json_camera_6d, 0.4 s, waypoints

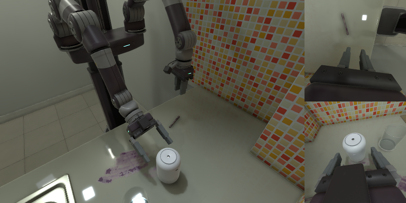R 20 163 516, 60 77 -22, -76 45 -48, 94. L 131 -56 710, 3 78 63, -47 -55 69, 30. Camera 552, -6 -77 -63
{"right": {"position": [0.020, 0.163, 0.516], "rotation": [0.270, -0.450, -0.851, -0.756, 0.447, -0.477], "gripper": 0.094}, "left": {"position": [0.131, -0.056, 0.710], "rotation": [-0.881, 0.314, -0.353, -0.472, -0.545, 0.693], "gripper": 0.030}}

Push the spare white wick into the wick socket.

{"right": {"position": [-0.013, 0.120, 0.528], "rotation": [0.271, -0.448, -0.852, -0.756, 0.448, -0.477], "gripper": 0.094}, "left": {"position": [0.130, -0.056, 0.710], "rotation": [-0.882, 0.314, -0.352, -0.471, -0.544, 0.695], "gripper": 0.030}}
